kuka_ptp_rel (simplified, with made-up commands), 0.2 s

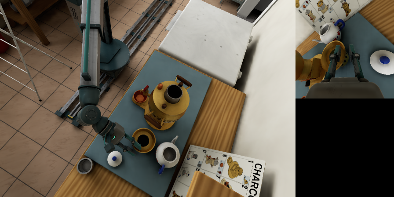R joints 58 83 229 230 61 -56 132, 738 -780 72, 88 -4 -47, -29 -84 -46, 24. Torso joints 658. Camera 746 -832 718, -10 39 -91, 88 47 11

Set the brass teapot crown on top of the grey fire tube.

PTP_REL {A1 -0.06, A2 0.05, A3 -0.2, A4 -0.2, A5 -0.36, A6 0.21, A7 -0.12}
GRIP(0.0)
